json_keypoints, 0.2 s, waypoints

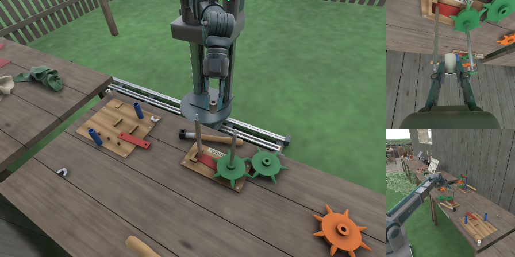R 704 431 1017, 64 24 -73, -35 94 0, 23. Base. Camera 1124 645 1465, -53 -38 -76, -51 86 -7
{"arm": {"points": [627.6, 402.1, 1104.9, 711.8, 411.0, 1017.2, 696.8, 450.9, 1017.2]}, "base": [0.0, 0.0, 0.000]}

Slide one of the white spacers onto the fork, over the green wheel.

{"arm": {"points": [680.5, 479.1, 1146.7, 757.2, 509.9, 1059.2, 747.5, 527.6, 1059.2]}, "base": [0.1, -0.3, 0.000]}
